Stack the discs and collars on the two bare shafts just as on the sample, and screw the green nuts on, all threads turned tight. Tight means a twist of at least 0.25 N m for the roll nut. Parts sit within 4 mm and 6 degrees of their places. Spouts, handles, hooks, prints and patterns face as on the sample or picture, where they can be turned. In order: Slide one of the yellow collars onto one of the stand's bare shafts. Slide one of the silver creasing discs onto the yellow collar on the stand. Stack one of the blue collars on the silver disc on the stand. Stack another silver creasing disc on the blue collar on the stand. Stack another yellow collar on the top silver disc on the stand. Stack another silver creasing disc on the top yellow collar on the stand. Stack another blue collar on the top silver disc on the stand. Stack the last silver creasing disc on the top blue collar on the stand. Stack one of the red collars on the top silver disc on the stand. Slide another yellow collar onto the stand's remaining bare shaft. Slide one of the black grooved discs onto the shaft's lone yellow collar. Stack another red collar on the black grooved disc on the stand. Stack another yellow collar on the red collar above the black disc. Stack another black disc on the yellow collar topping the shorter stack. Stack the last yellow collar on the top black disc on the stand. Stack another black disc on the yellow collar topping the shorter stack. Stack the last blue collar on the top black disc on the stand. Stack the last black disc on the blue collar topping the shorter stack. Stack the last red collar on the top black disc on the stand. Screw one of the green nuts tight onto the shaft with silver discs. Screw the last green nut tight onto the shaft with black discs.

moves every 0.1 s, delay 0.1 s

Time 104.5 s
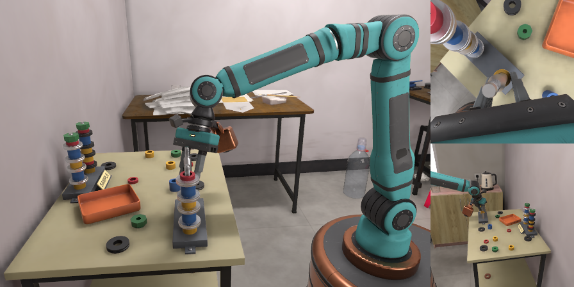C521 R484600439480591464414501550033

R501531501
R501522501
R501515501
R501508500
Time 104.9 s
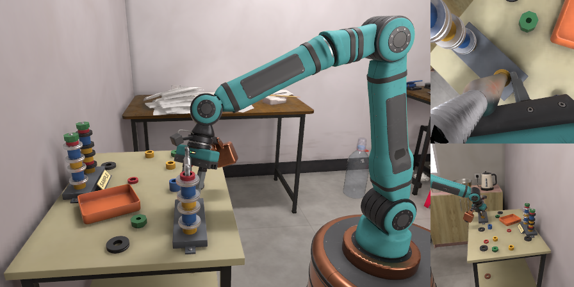C521 R484611439480591464414501550033

R501504500
hold
R501499501500500500513
hold
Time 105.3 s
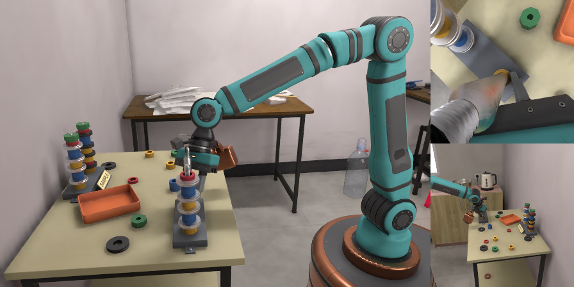C521 R484613439480591464414501550034

hold
hold
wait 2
R501492508
R502486517
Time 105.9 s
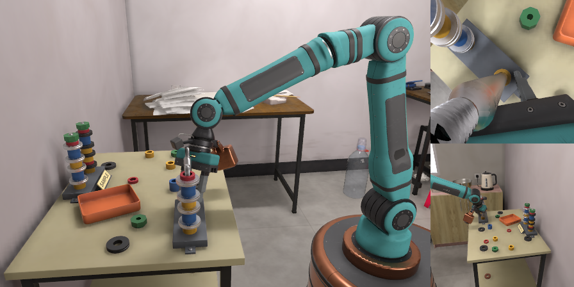C521 R484613439480591464414501550046

R503484535
R504487550499500501520
R504493561
R505498564498501502500
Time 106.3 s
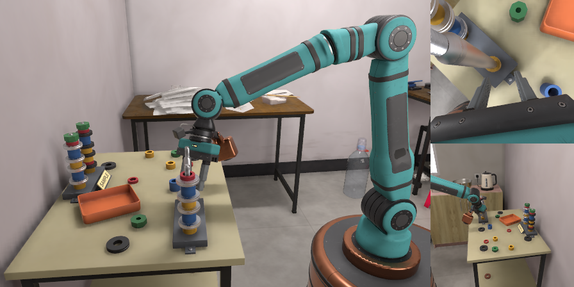C521 R485608450480591464414501550058

R505501559
R504503551499500502500
R503502539
R502502528500500501500
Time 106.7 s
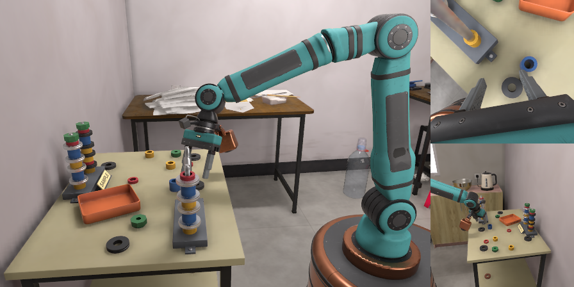C521 R486609469478590462414500550066

R502501516
hold
R501499503
hold
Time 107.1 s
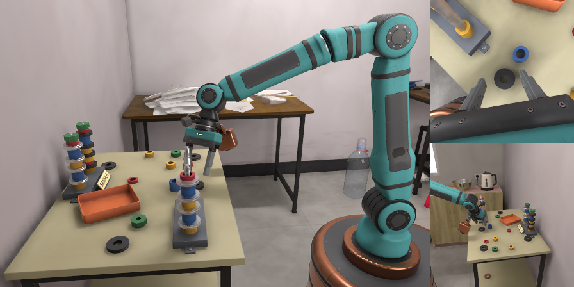C521 R486610474478590462414500551066

hold
R501499500
hold
hold
R501499499
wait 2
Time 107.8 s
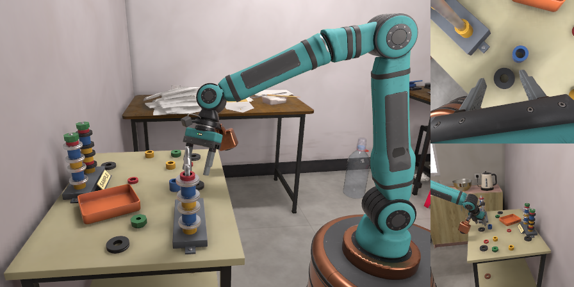C521 R486610474478590462414500551066

hold
R501509500
R500518501
R500525501
R500525501
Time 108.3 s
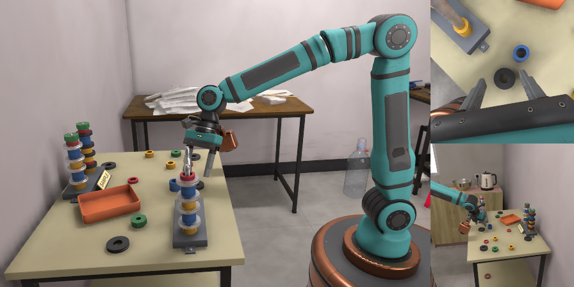C521 R486612474478590462414500551066

R501520500
R501514500
R501508500
R501504500
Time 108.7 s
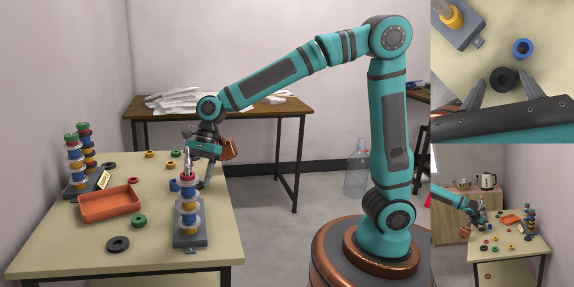C521 R486620474478590462414500551066

hold
hold
R501499500500500500475
hold
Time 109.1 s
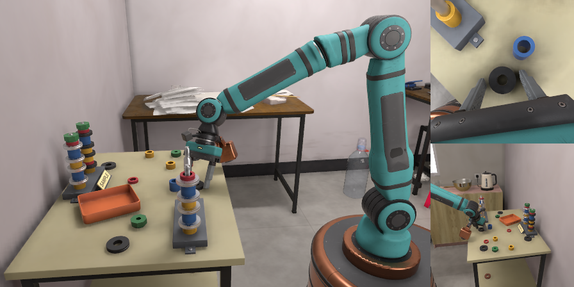C521 R486621474478590462414500551066

hold
hold
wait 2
R501489500
R501477499500499500500
